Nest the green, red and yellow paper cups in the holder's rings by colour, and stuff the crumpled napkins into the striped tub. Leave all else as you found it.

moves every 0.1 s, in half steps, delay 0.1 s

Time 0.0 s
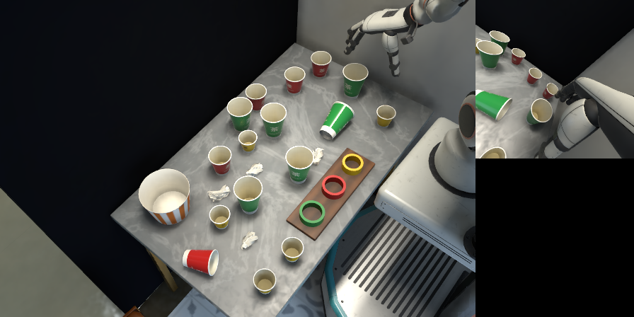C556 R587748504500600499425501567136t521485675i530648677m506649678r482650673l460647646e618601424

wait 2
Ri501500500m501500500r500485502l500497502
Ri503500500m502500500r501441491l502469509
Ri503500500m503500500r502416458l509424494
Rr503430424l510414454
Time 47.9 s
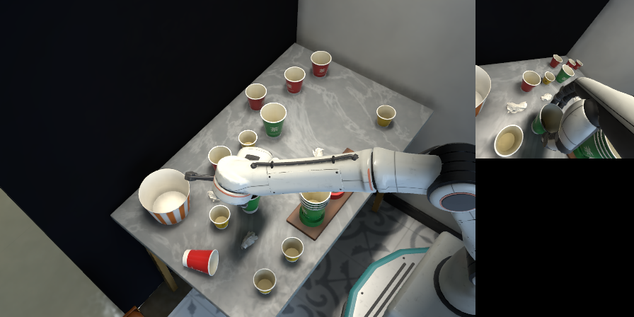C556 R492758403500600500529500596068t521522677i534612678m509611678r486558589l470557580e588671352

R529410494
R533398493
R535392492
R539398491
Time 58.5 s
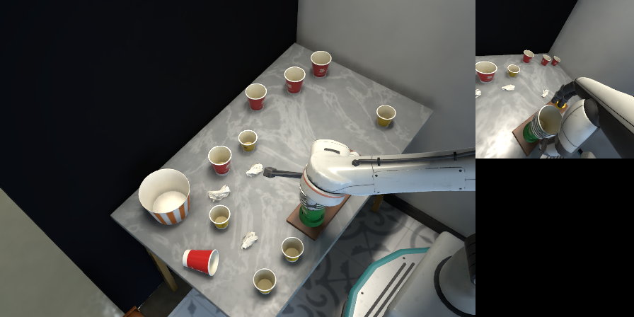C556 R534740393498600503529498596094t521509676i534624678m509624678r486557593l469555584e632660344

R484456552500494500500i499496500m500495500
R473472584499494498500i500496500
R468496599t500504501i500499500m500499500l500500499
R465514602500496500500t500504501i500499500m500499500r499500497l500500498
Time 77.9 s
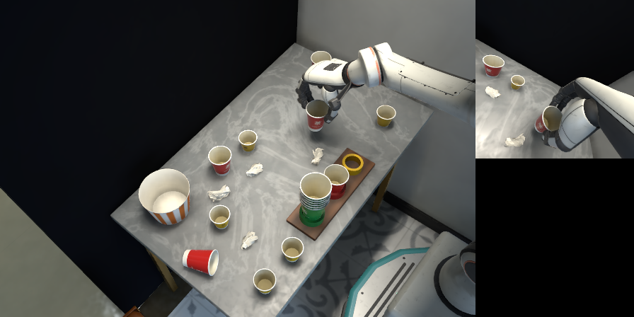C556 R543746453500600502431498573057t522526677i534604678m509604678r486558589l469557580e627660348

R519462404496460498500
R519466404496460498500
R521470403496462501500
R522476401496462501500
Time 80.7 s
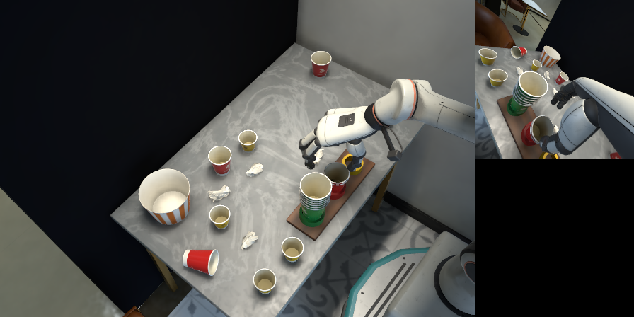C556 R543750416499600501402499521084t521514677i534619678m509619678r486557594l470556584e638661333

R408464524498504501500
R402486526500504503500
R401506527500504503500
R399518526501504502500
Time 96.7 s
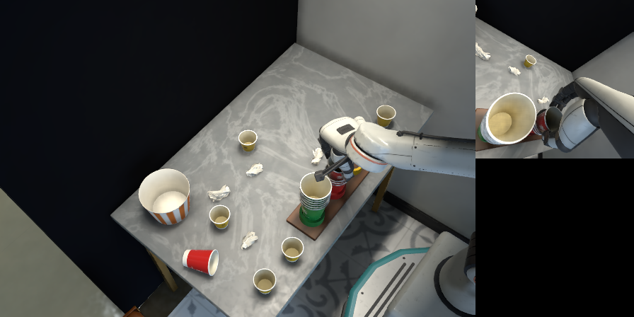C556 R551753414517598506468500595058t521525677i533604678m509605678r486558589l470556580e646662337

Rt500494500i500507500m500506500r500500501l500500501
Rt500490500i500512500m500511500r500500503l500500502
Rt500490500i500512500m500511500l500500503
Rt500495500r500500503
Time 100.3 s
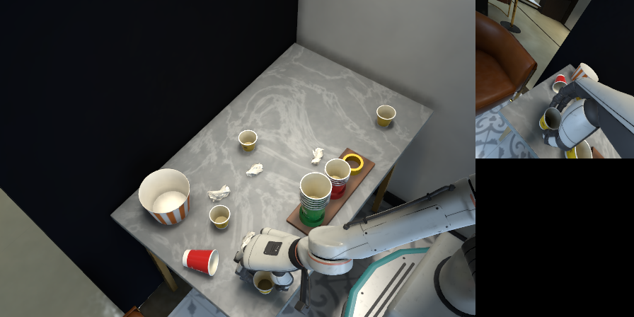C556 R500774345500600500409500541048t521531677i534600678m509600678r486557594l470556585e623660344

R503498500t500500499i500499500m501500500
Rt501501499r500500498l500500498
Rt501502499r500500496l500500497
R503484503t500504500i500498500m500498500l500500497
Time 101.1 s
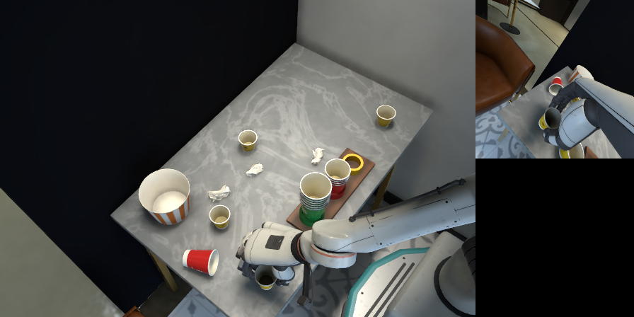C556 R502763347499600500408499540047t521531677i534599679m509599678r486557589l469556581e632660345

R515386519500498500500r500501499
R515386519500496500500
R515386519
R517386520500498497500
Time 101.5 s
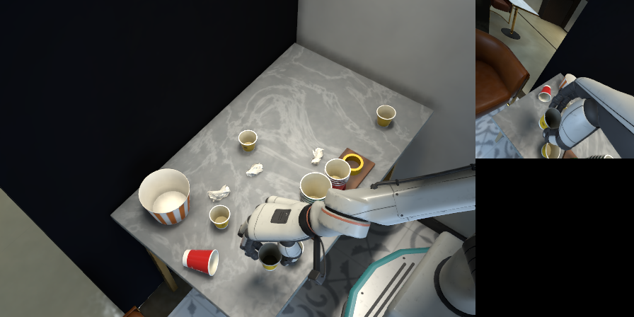C556 R504739350499600500408499538046t521531677i534599679m509599678r486558589l470557580e641661345

R518390522500496497500
R525396534
R539410551500498500500
R552432569500496500500
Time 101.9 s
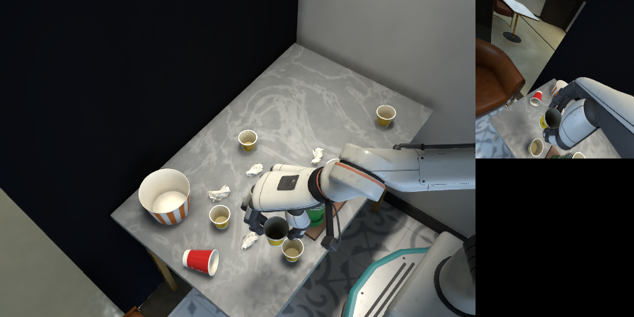C556 R509716356500600500407500536046t521532677i534599679m509599678r486558589l470557580e647662343

R562458581
R567478590502498499500
R569488593502498499500
R569492591502498499500
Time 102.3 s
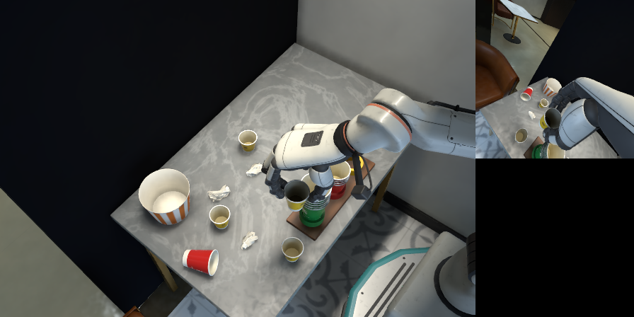C556 R522708374499600499406499534046t521532677i534599679m509599678r486558589l470557580e653664336

R569496591
R569494593503498497500
R569494593
R569494593503498497500
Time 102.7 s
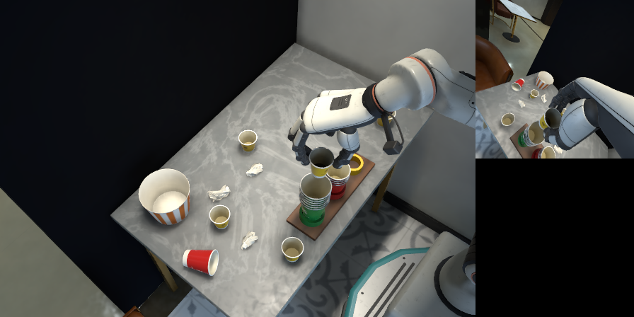C556 R537706393499600500405499532046t521532677i534599679m509599678r486558589l470557580e651665327

R569496593
R569504593500498497500
R567520590500498497500
R560546583502498496500
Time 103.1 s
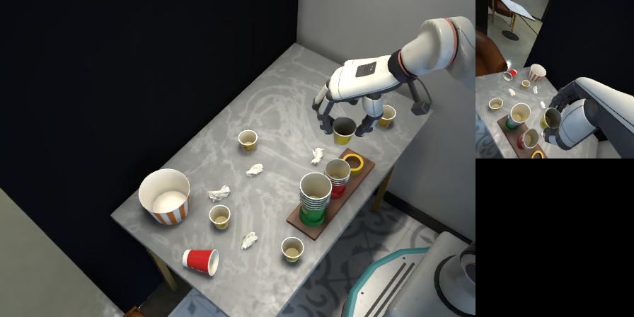C556 R552706413498600499405498530046t521532677i534599679m509599678r486558589l470557580e642663325

R545574564502498496500
R534596547500498497500
R524606532500498497500
R516610523502498499500
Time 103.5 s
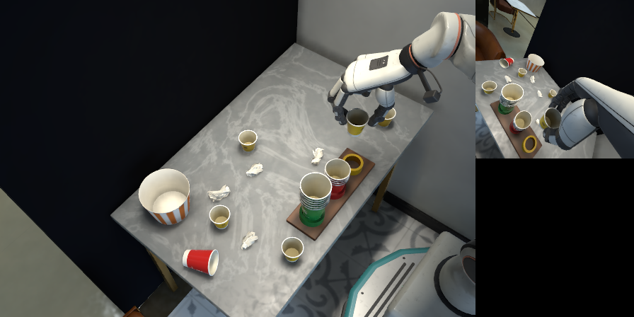C556 R561723426499600499404499528046t521532677i534599679m509599678r486558589l470557580e637662328

R514614520502498499500
R515612519502498499500
R515612519502498499500
R514600517
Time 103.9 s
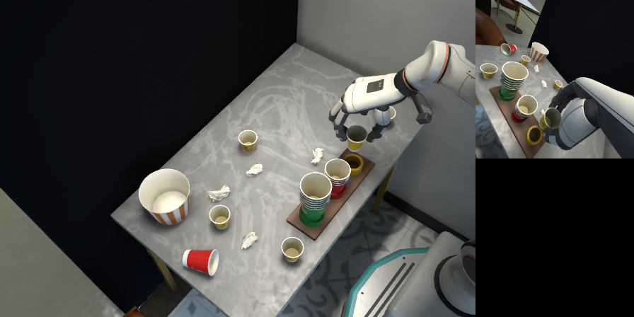C556 R565747430500600499404500526046t521532677i534599679m509599678r486558589l470557580e634661333

R511582514503498500500
R508552509
R503524503
hold
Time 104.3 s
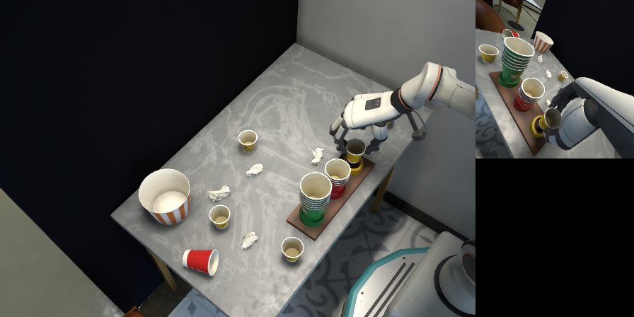C556 R567762433499600500403500525046t521532677i534599679m509599678r486558589l470557580e632661338

hold
hold
hold
R506504498501500504500
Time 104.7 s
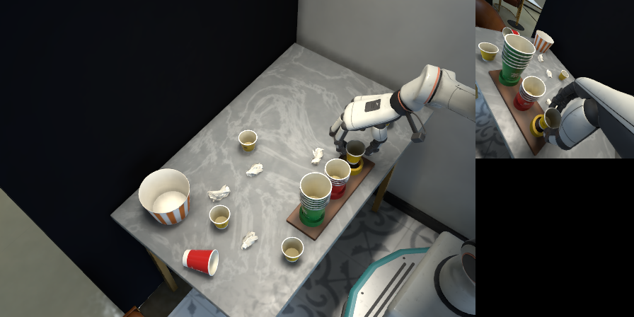C556 R567762433499600500403499525046t521532677i534599679m509599678r486558589l470557580e632661338

R510512497502500506500
R509522498
R503528500
R500530500
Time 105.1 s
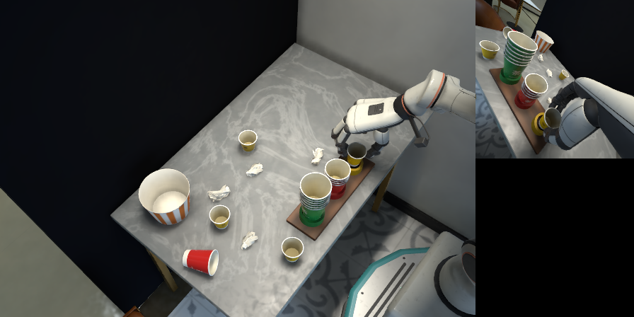C556 R568767432497600501403497525046t521532677i534599679m509599678r486558589l470557580e631660339

R500526500
R502516499
hold
hold
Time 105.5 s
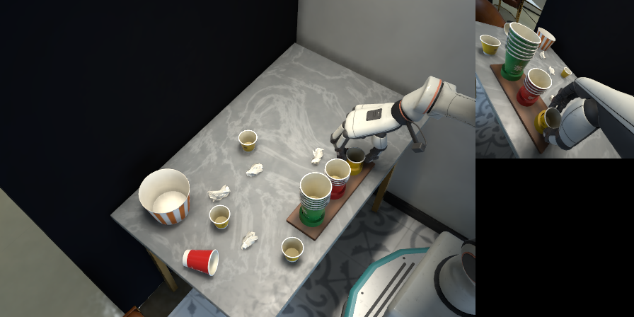C556 R568770432497600501403497525046t521532677i534599679m509599678r486558589l470557580e631660340

hold
R500498500t501502499
Rt500501500i500499500m500499500
Rt500499500i500501500m500501500
R500498500t500498500i500502500m500502500
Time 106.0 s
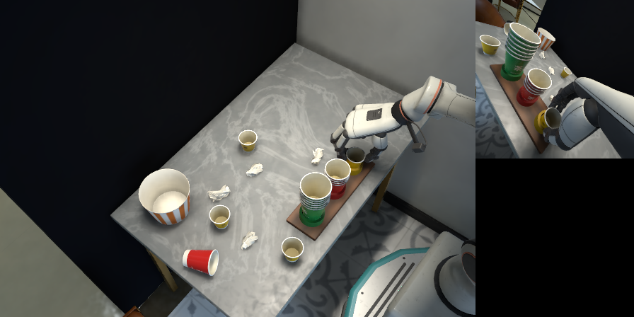C556 R568770432497600501403497525046t521532677i534599679m509599678r486558589l470557580e631660340

Rt500498500i500503500m500503500
Rt500497500i500503500m500503500
Rt500494500i500507500m500506500r500500502l500499501
Rt500490500i500511500m500510500r500500503l500499502
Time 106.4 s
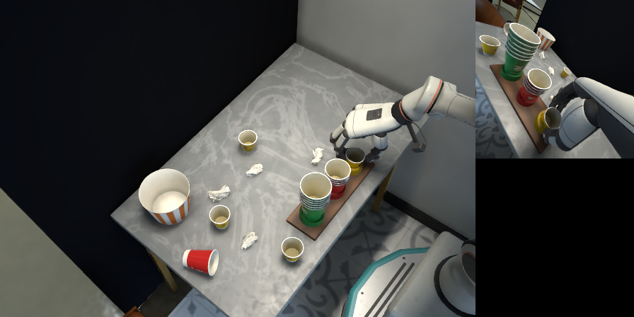C556 R568770432497600501403497525052t521529677i534602679m509603678r486558589l470557580e631660340

R500498500t500491500i500510500m500510500l500500502
R500496500t500495500i500506499r499500503l500500502
Rr500499502l500500502
R503484503500506500500r500499502
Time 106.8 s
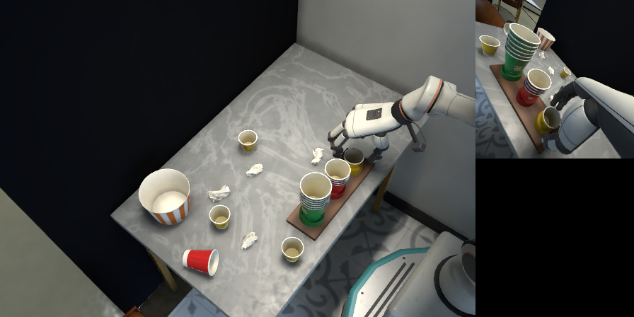C556 R568770432497600501403497525072t521520677i534613678m509613678r486558592l470556583e631660340

R505464506498516501500
R519452523500524500500
R535452549499532498500
R550468570499536498500
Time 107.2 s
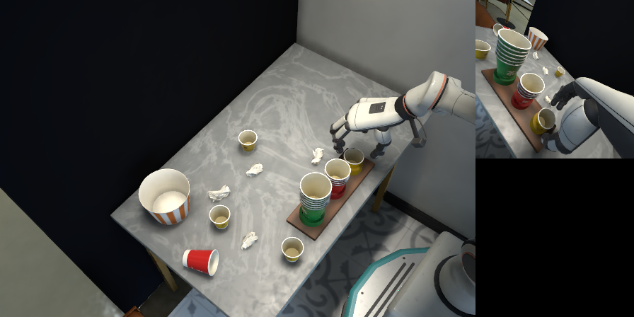C556 R570762436497600501408497538073t521520677i534613678m509614678r486557594l469556584e632661335

R560490585499534498500
R562506591499530498500
R565512594500530497500
R565514592502530496500
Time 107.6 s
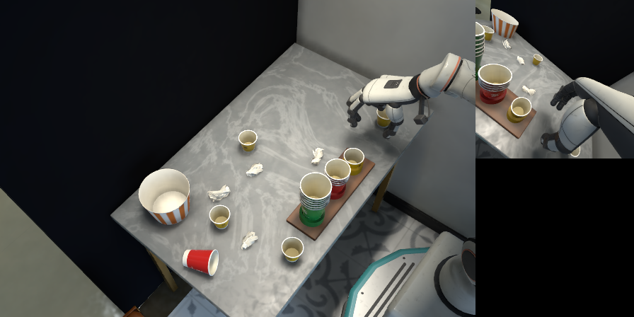C556 R583760454497600500420498560073t521520677i534613678m509614678r486557594l469556584e629660345

R565516592502530496500
R555522576500528497500
R538528552500524497500
R521522529503516497500
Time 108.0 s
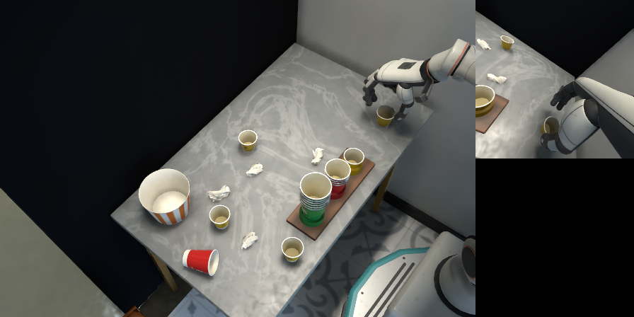C556 R595764472499600498435500576073t521520677i534613678m509614678r486557594l469556584e629661356

R507510512503506497500
hold
hold
hold
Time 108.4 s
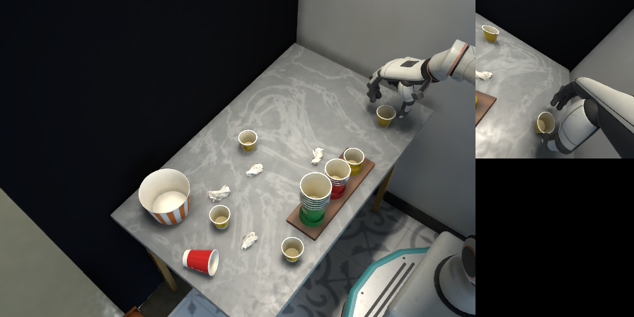C556 R597767475500600499438500579073t521520677i534613678m509614678r486557594l469556584e629661357

hold
R500514497
R502528496t500503500i500497500m499496499
R501536494t500509500i500492500m499491499
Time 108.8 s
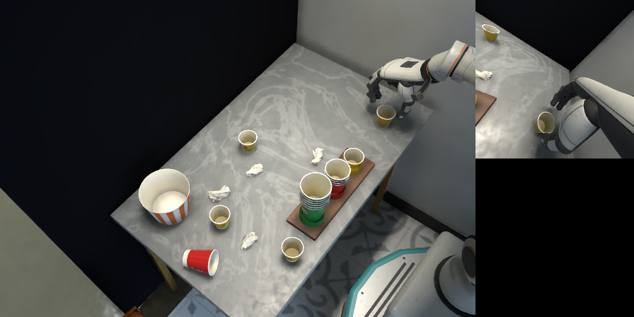C556 R597769474500600500438500579073t521520677i534613678m509614678r486557594l469556584e629661358

R500532497t500512500i500488500m500488500
R500520497t500511500i500488500m500488500
Rt500510500i500490500m500490500
Rt500503500i500496500m500495500
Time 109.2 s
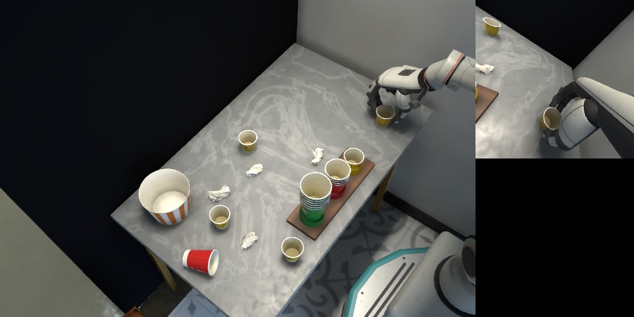C556 R597774474500600499438500579048t521531677i534601678m509600678r486557594l469556584e628662360

R500498500t500500499i499500500m500500499r500500499
R497496497m500501499r500500497l501500498
R488484482502498499500r500501496l501500497
R472470463502492499500t500503500i500498500m500498500
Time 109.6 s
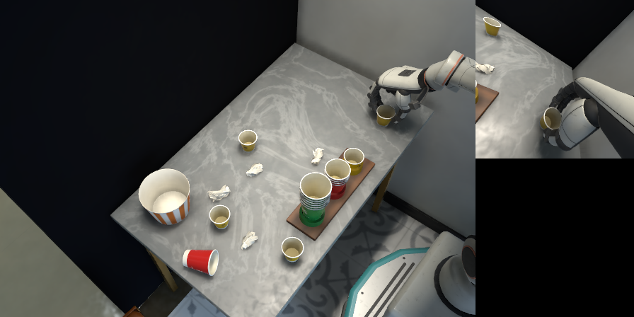C556 R597774473500600500438500579048t521531676i533600678m509600677r486557592l470556583e628661358

R459454443500488500500r500501498l500500498
R451446431498486501500
R443442425498486501500
R443442425498486501500r499500499
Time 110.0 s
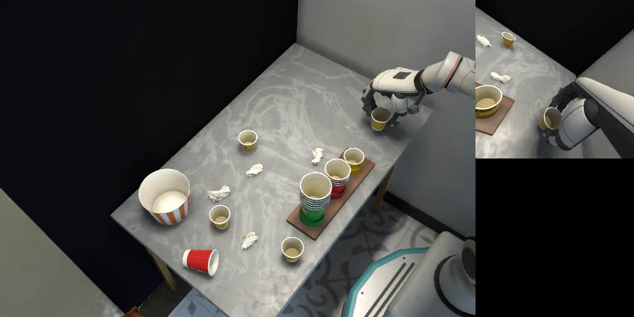C556 R588764461500600501431499573047t521531677i534599678m509599678r486558589l470556581e630660343

R443442425498484501500
R444444422497484500500
R442460420497484500500
R441478422498482501500
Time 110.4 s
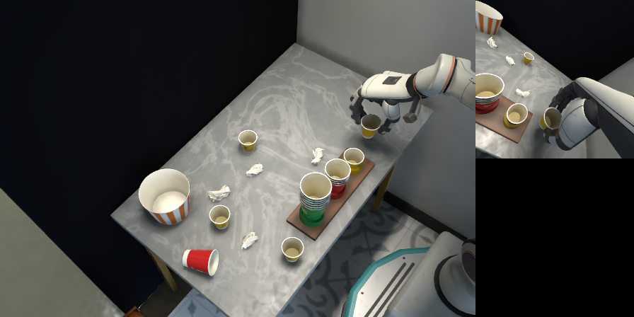C556 R576752445501600501424500565046t521531677i534599678m509599678r486558589l469556580e635662330

R454506437497484503500
R467524457496488501500
R482520478
R494508492
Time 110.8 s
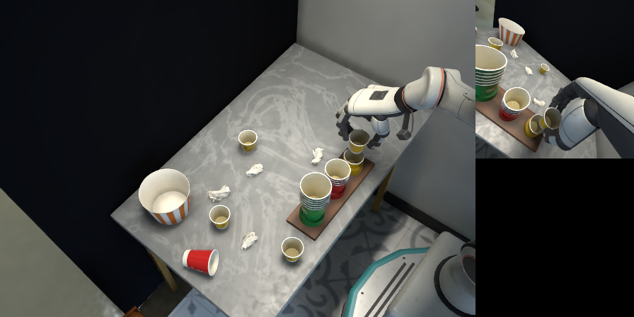C556 R567754433501600501418501557046t521531677i534599678m509599678r486558589l469556580e637662327

R502500499500498503500
hold
R500498500
R500502500
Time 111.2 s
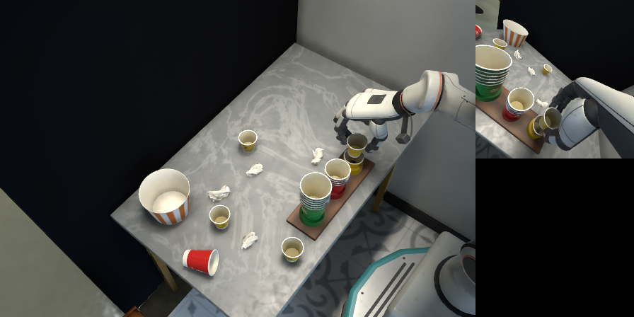C556 R566754432500600501417500556046t521531677i534599678m509598678r486558589l469556580e637662327

R502522499t500501500
R503542497t500499500i500501500m500501500
R506552498t500498500i500502500m500502500
R506546498t500498500i500503500m500503500
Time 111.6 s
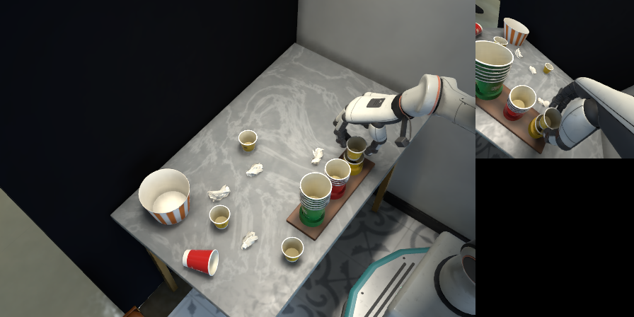C556 R567760432500600500417500556047t521531677i534600678m509599678r486558589l469556580e636662329

R503528497t500497500i500503500m500503500
Rt500493500i500508500m500508500r500500502l500500502
Rt500489500i500512500m500512500r500500503
Rt500492500l500500503
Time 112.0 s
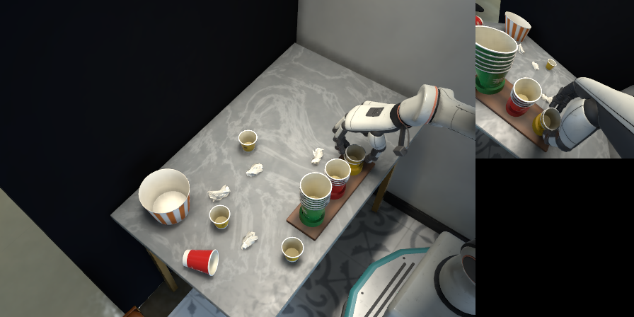C556 R567765432500600500417500556059t521525677i534606678m509606678r486558590l469556581e636662330

Rr500500503l501500502
R490486503500502500500i500501500
R474466509
R447454515l501500501
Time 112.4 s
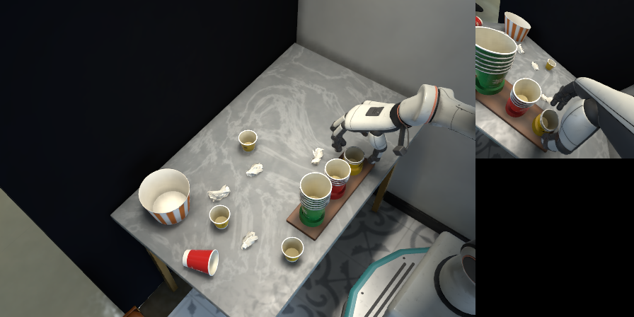C556 R566763432500600500418500557073t521519677i534614678m509613678r486558593l470556584e636662330

R423454522500502500500
R406468528
R398486530498502501500
R393502531500504503500
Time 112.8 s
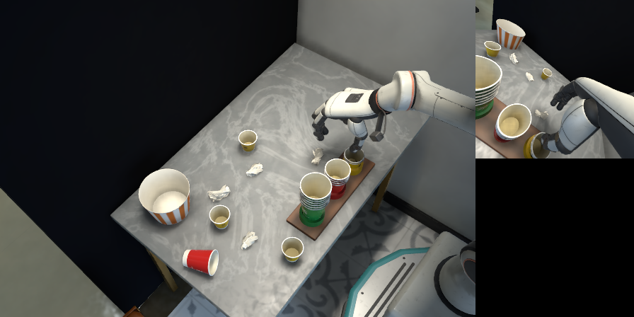C556 R546755438501600499419501558073t521519677i534613678m509613678r486558594l470556585e631660342

R396510531
R395514530
R398516530503502503500
R396516531501504502500
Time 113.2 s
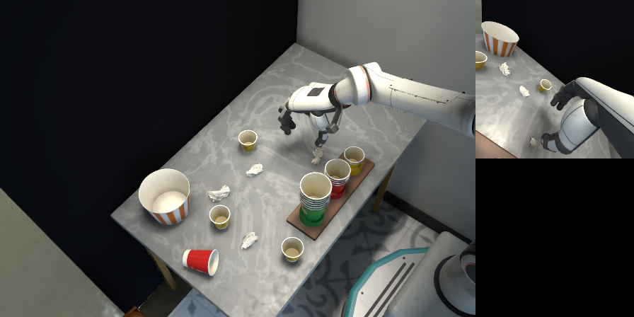C556 R526758444501600499419501559073t521519677i534613678m509613678r486558594l470556585e618662357

R396514531
R396516531501502504500
R399518529
R412524526501502504500
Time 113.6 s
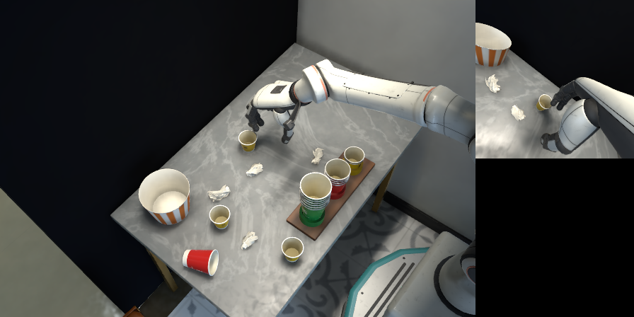C556 R503761451502600499421502561073t521519677i534613678m509613678r486558594l470556585e602668369

R434528521503504503500
R463522512
R488508505
hold
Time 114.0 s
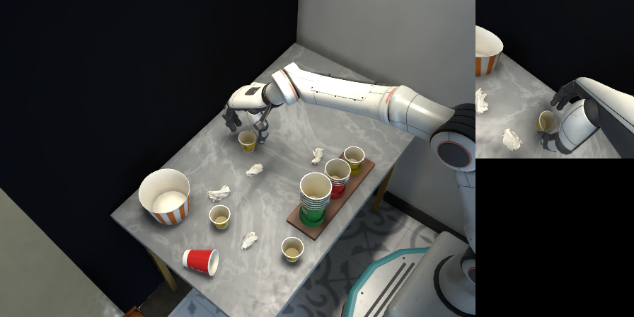C556 R490766455501600499422501562073t521519677i534613678m509613678r486558594l470556585e595673374

hold
R502502499
R503514500
R503528500t500503500i500497500m500497500
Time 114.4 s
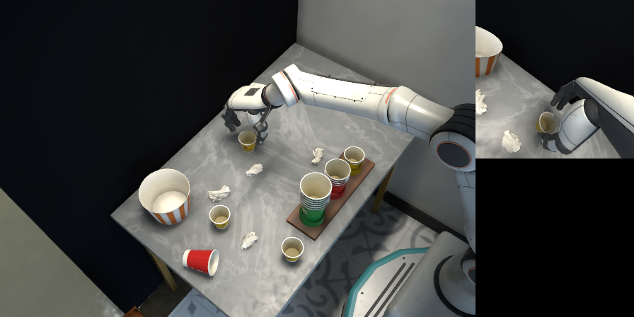C556 R490768455500600500422500562073t521519677i534613678m509613678r486558594l470556585e595673374

R504534502t500509500i500491500m500492500
R503530500t500512500i500488500m500488500
R503518500t500511500i500487500m500488500
Rt500510500i500494500m500490500
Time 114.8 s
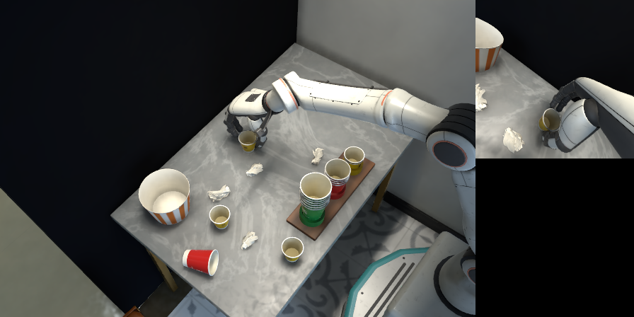C556 R491774455500600500422500562054t521529677i534603678m509604678r486558594l470556585e594674375

Rt500503500i500494500m500495500
Rt501501499i500498499m500500499l500500499
Rr500500498l500500498
Rr500500496l500500497
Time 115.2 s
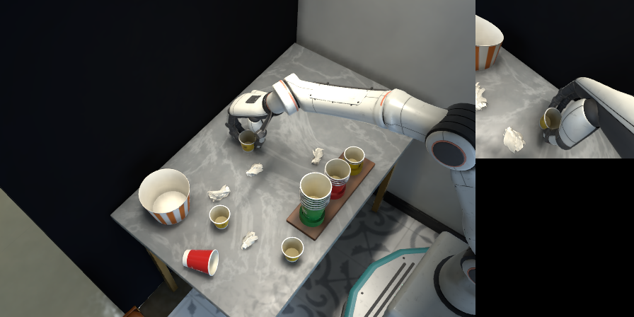C556 R491774455500600500422500562047t521530676i534599678m509600678r486558593l470556584e594674375

R502496499t500503500i500498500m500498500
hold
Rr500500498l501500498
R502498499
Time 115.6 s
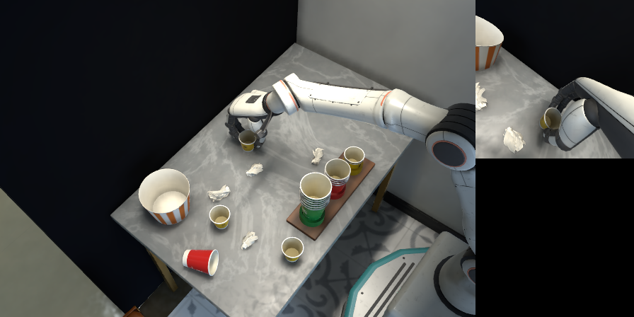C556 R491774455500600500422500562046t521531677i534598678m509599678r486557589l470556580e594674375

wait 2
R525488492
R553476485501498502500
R577462478
R592458473498498501500
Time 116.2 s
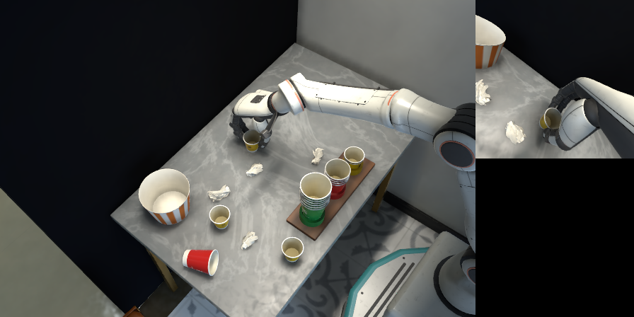C556 R500770452499600501421499562046t521531677i534598678m509599678r486557589l470556580e602668370

R600456470497498500500
R601456471497498497500
R601456471497496497500
R598456471
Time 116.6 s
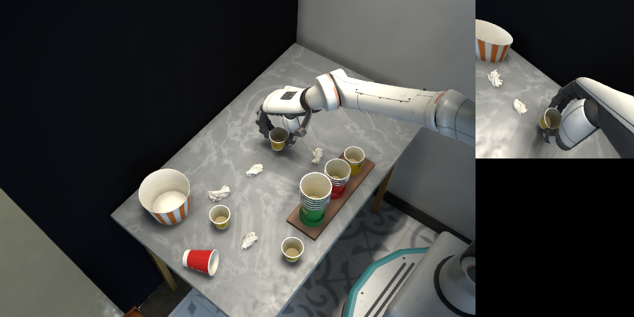C556 R519761447498600501420498561046t521531677i534598678m509599678r486557588l470556580e618662357

R602456470497498497500
R600456470499498496500
R601458471499496496500
R601460471497496497500
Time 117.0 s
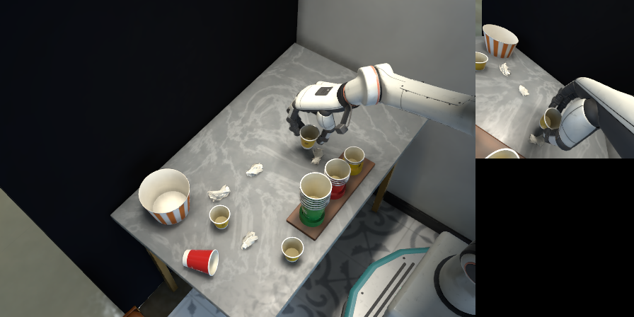C556 R540752440499600501419498559046t521531677i534598678m509599678r486557588l470556580e631660342

R602474470
R601492471497498497500
R582516477497496497500
R554528484
